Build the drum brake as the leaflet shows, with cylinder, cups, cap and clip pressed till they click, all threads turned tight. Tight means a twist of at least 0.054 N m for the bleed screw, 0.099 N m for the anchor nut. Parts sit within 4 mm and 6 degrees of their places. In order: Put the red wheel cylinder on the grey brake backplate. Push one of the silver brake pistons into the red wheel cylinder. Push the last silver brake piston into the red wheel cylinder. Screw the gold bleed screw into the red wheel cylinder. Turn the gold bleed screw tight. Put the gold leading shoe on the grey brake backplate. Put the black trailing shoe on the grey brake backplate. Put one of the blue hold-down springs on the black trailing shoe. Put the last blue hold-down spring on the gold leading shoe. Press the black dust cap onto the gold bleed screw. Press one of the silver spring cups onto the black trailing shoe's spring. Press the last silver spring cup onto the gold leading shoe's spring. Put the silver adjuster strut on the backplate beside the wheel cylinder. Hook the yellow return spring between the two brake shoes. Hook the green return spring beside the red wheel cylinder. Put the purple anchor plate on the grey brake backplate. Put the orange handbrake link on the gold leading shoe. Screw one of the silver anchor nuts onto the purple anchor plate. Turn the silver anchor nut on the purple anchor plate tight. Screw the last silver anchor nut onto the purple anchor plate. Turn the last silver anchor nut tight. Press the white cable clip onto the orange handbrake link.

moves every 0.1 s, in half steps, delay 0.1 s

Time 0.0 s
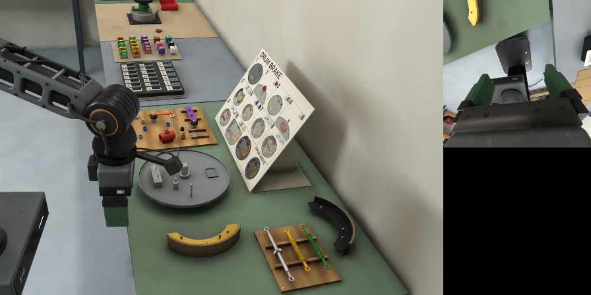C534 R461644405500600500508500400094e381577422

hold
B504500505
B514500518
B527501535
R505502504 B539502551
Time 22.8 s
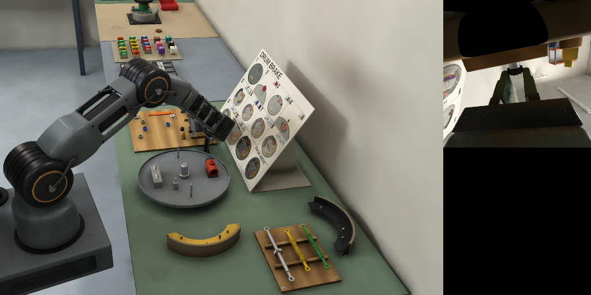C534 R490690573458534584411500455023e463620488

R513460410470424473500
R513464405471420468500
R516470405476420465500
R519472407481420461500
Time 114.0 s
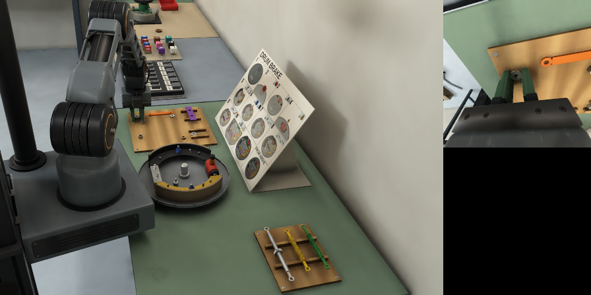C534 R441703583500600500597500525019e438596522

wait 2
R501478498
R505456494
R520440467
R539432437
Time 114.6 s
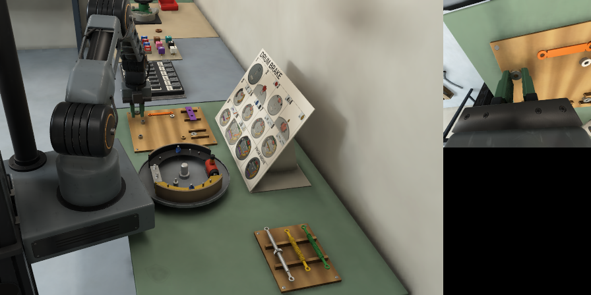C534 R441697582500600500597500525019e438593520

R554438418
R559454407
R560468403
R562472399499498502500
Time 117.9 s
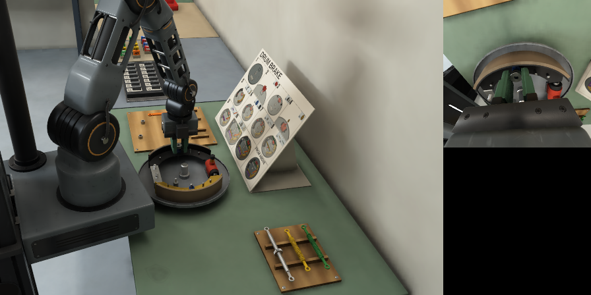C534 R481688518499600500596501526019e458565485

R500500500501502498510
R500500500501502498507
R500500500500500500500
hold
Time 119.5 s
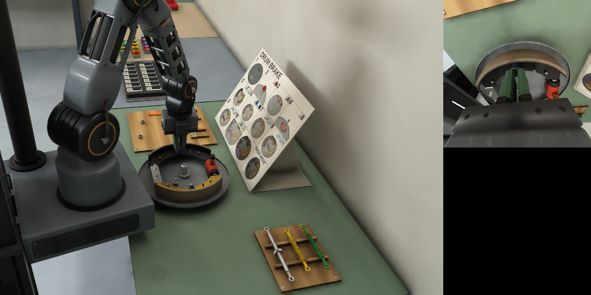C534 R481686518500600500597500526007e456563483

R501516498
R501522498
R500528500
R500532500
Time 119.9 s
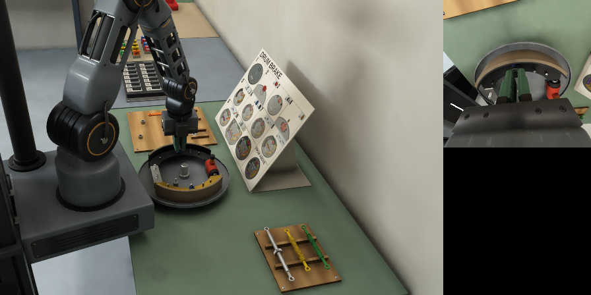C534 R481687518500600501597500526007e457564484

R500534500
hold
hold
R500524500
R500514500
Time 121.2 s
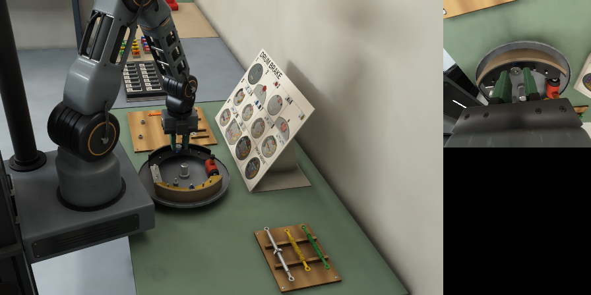C534 R481685518499600500597501526024e456563483

R500506500
R500510500
R499512502
R499512502
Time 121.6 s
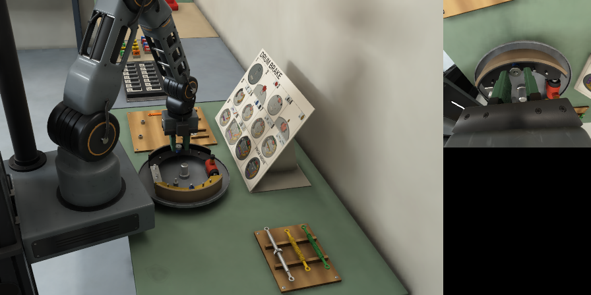C534 R481686517500600500597501526026e457564483

R500508500
hold
hold
R500500500501500498482
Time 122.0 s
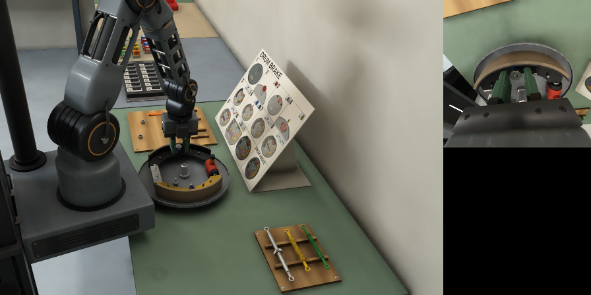C534 R481688518499600500597501526026e458565485

hold
hold
hold
hold
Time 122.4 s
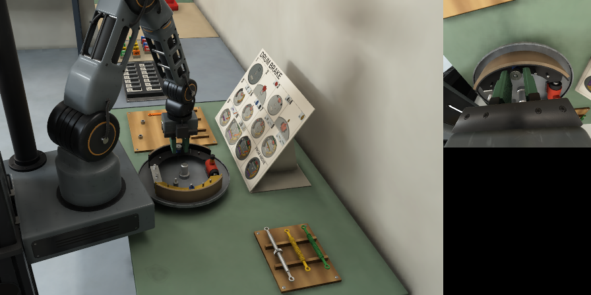C534 R481688518500600500597500526024e457565485

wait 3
R502498501
R502494501
hold
hold
R502494501500500500510
R502494501500500500508
hold
hold
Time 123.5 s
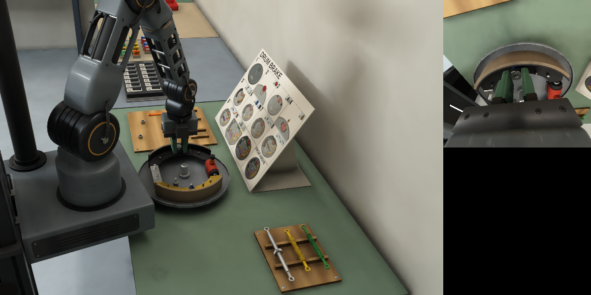C534 R481688518500600500597500526018e457565485

hold
hold
R498492499
R500476500
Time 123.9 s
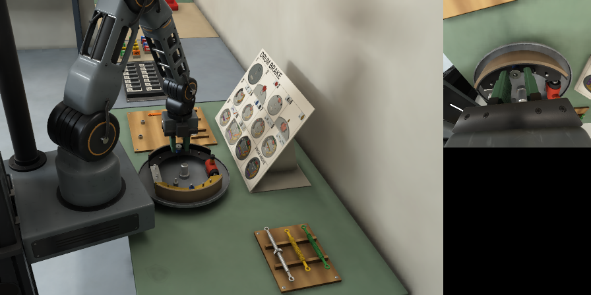C534 R481687518500600500597500526026e457564484

R504472521491500498507
R516480559475500494500
R523494587464500491500
R525506596461500489500
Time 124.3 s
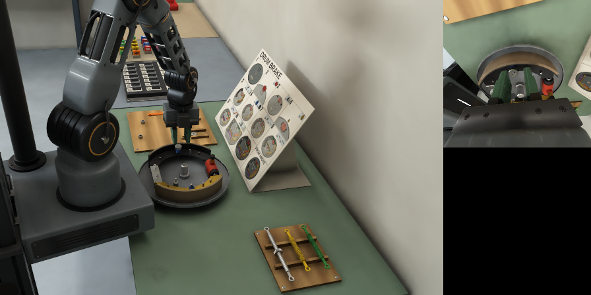C534 R483682524502600491597500526026e456565486

R524514595461500489500
R523520597461500489500
R522528594463500490500
R523534590464502491500
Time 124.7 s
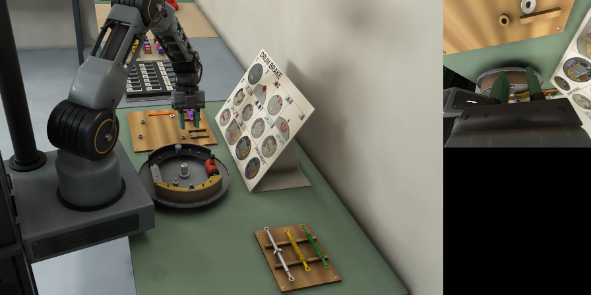C534 R488685545510592462597500526033e458582508

R518536566475502494500
R509536532488500496500
R503526510
R502512501
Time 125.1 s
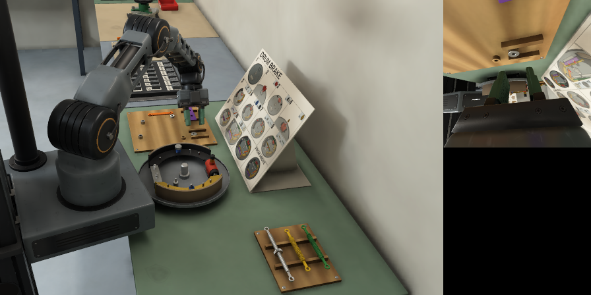C534 R492693560514582444597501525033e460605522

R502504501
hold
hold
R500514500
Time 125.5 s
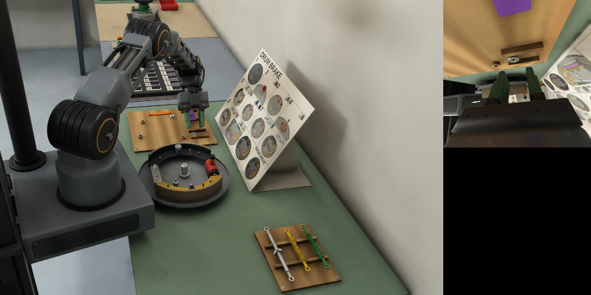C534 R492694560514582444597500525033e460607522

R498528499
R498528499
R500522500
R500512500
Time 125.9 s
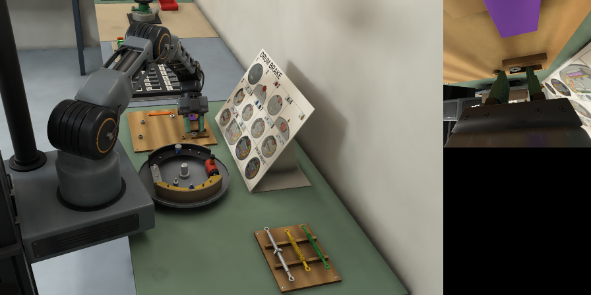C534 R491700560514582444597500525033e460610523

hold
hold
R500500500500500500475
hold
hold
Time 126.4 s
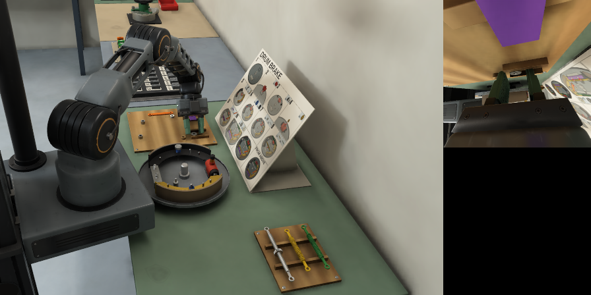C534 R491701560514582445597500525033e461611524

hold
hold
hold
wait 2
R500480500
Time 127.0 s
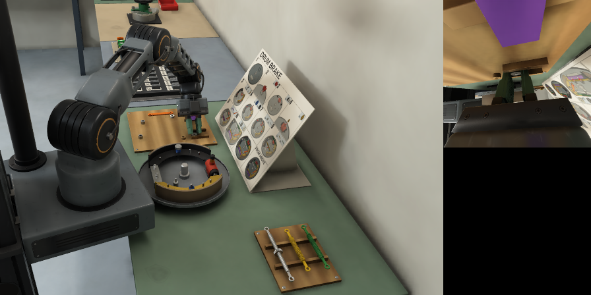C534 R491701560514582445597500525017e461611524

R500460493
R502442464500502500500
R502436434500504500500
R500442410500504500500
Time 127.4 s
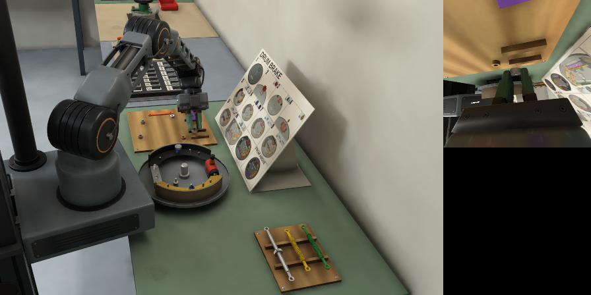C534 R492693557514582445597500525017e460603521

R500454396499506502500
R502464390497506500500
R504472388498506499500
R502476387500506500500
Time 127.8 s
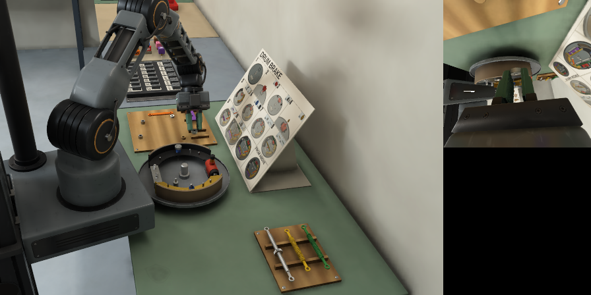C534 R492682535512582444598500521017e460583508

R502480387499508502500
R502484384497508500500
R502488384498506499500
R502490387500506500500
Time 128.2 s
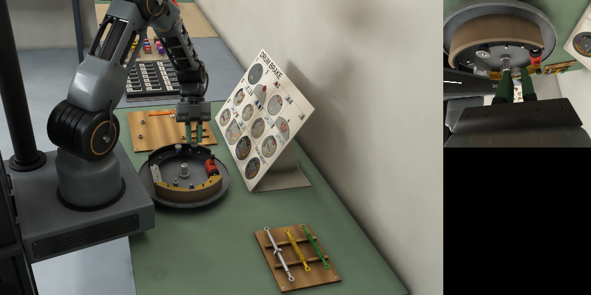C534 R492679513509582444599501516017e460571494

R502492387499506502500
R502500387499506502500
R500508396498506499500
R500518430498504499500
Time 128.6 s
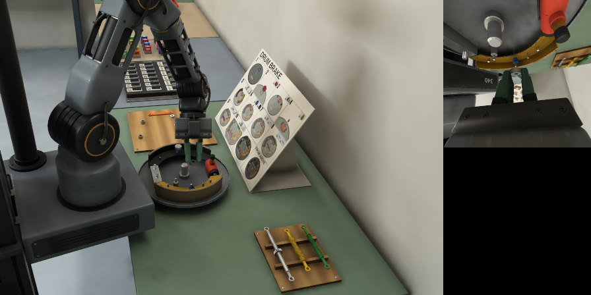C534 R492677488506582444599501512017e460564481

R501526468
R503520490
hold
hold
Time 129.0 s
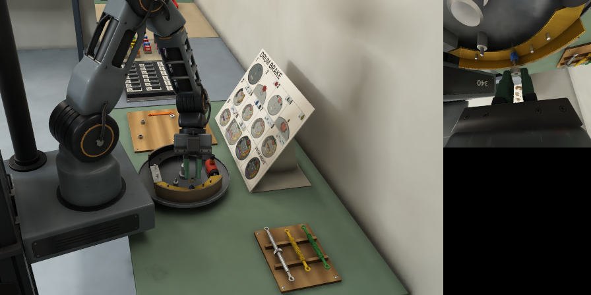C534 R492681475505582443600501509017e463564479

hold
hold
R498506499
R498512499
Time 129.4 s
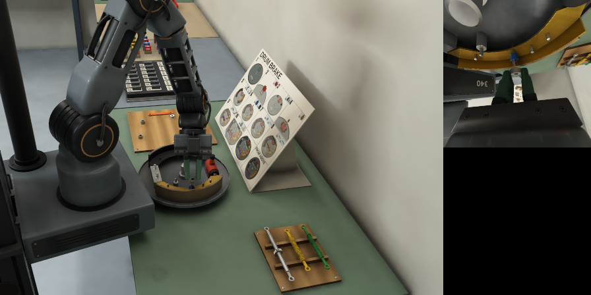C534 R492681475505582443600501509017e463564479

R500514500
R500512500
R498514499
R501516498
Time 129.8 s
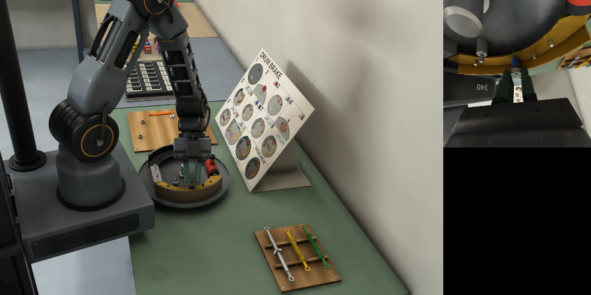C534 R492684475505582443600501509017e465566481

R501514498
R501518496
hold
hold
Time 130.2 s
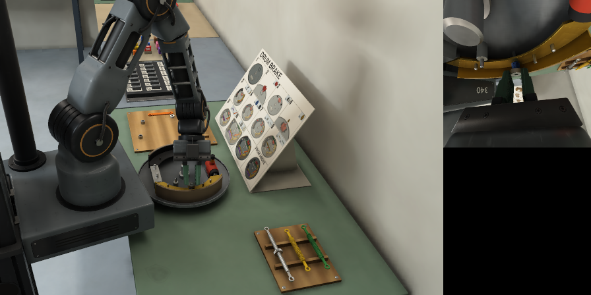C534 R492686475505582443600501509018e466567482

hold
R502506497
R502500497
R501494498
R503490500
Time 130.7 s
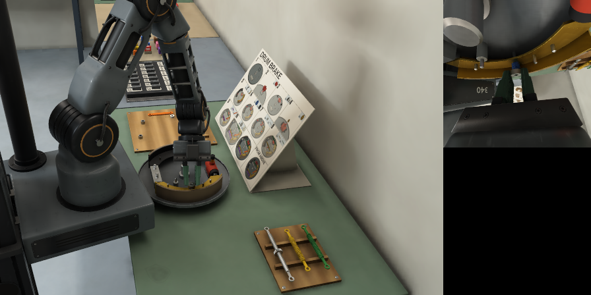C534 R492686474505582443600501509017e466567482

R502488501500500500500
hold
hold
hold
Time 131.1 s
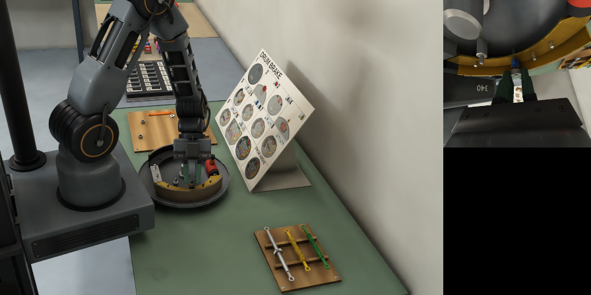C534 R492684475505582443600501509017e465566481

R500500500500500500510
R500500500500500500509
hold
hold
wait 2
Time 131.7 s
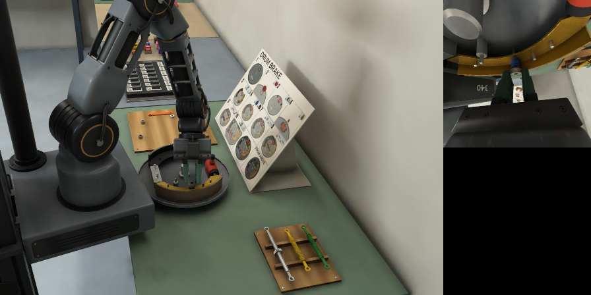C534 R492684475504582443600501509023e465566481

R500498500
R500488500
R500478500
R500472500
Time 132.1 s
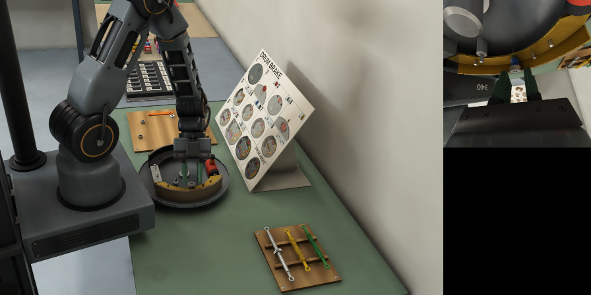C534 R492683475505582443600501509026e465565480

R500474500
R501484498
hold
R500500500
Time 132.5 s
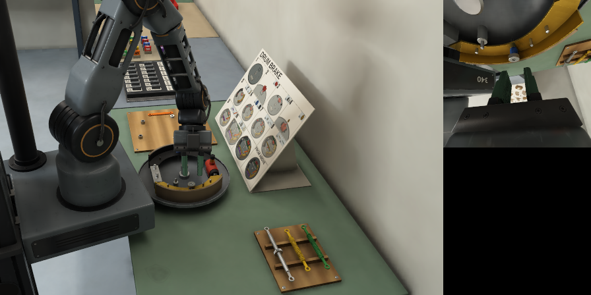C534 R492678475505582443600501509026e461563477

hold
B499500502
B493500510
B483500525
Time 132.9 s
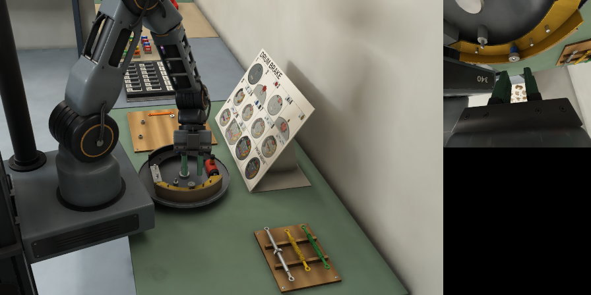C534 R492678475505582443600501509026e461563477

B471499542
B461498556
B455497563
B453497564
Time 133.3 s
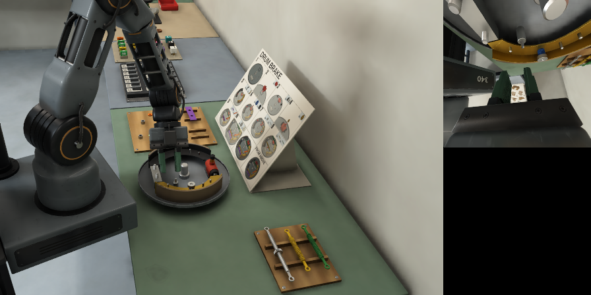C534 R475678477512582444597501523026e447563475

R500500500 B455497561
B461498553
R502500501 B469499542
B480499527
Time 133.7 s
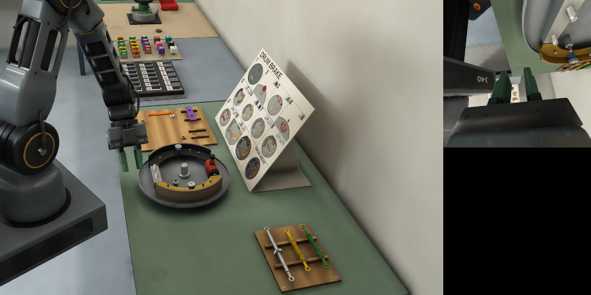C534 R452678476523582448591501540026e424563469

B493500513
R504502501 B508500513
B524500527
B535501543
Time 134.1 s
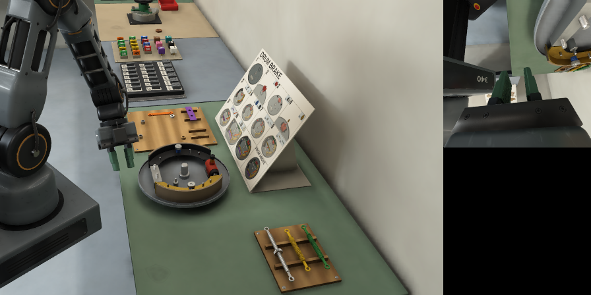C534 R449678478525582449589500545026e419563468

B537501548
R499500502 B529501537
B514500518
R498498496
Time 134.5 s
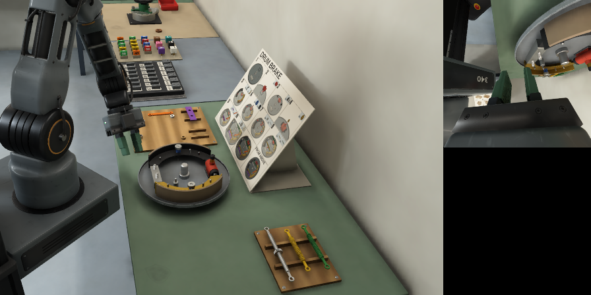C534 R451678496531582452583501555026e422563482

hold
hold
hold
hold
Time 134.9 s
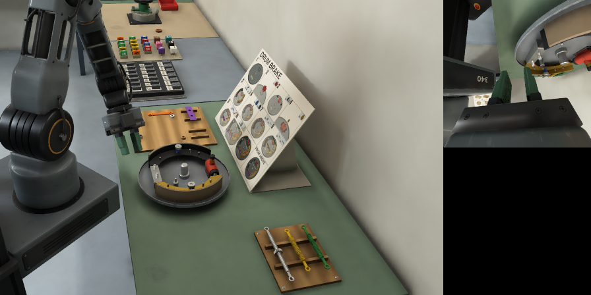C534 R451678496531582452583501556026e422563483

hold
hold
R500484500
R508468496503502502482
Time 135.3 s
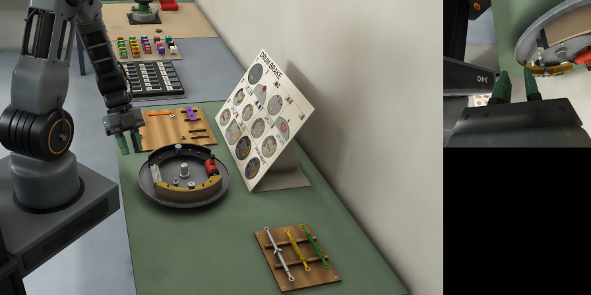C534 R451678496531582452583501555026e423563483

R538472483514508508500
R568484469525516516500
R587496460531520518500
R591506458534520518500
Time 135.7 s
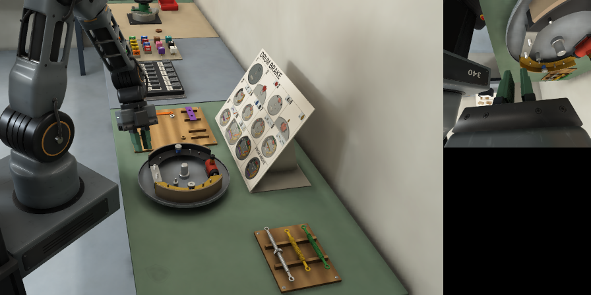C534 R461673491520590462588501548010e424559472

R591514461535520516500
R593520462536522515500
R590526463536520512500
R581530465533518510500
